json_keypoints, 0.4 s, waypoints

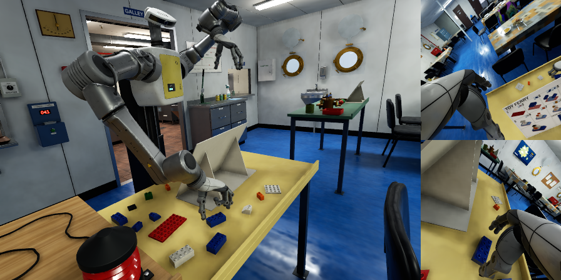R 469 -458 50, 1 2 -100, 63 77 2, 82, tips 11 2 134, 26 101 135, 6 100 135, -11 43 72. L 433 -42 542, -9 5 -99, -97 21 10, 104, tips 9 10 133, 25 -112 135, 6 -113 135, -11 -113 131. Base. Camera 683 -1054 477, -32 91 -27, 95 31 -8
{"right": {"points": [467.0, -460.2, 170.2, 436.1, -497.5, 49.0, 501.0, -418.3, 51.4], "thumb": [10.6, 1.6, 133.9], "index": [25.7, 100.5, 135.4], "middle": [6.4, 99.9, 135.3], "ring": [-10.7, 43.2, 71.8]}, "left": {"points": [443.7, -47.8, 661.0, 372.5, -28.8, 547.9, 492.7, -55.0, 535.4], "thumb": [8.8, 9.9, 133.1], "index": [24.9, -112.5, 134.8], "middle": [6.5, -112.6, 135.3], "ring": [-11.4, -113.2, 131.3]}, "base": [0.0, 0.0, 0.000]}

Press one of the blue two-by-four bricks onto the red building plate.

{"right": {"points": [467.4, -459.9, 147.3, 440.2, -492.8, 26.3, 497.7, -422.7, 28.4], "thumb": [10.7, 3.8, 134.1], "index": [25.7, 97.8, 135.7], "middle": [7.4, 98.3, 135.3], "ring": [-10.7, 43.2, 70.6]}, "left": {"points": [443.6, -47.7, 661.0, 372.4, -28.6, 547.9, 492.6, -54.8, 535.4]}}
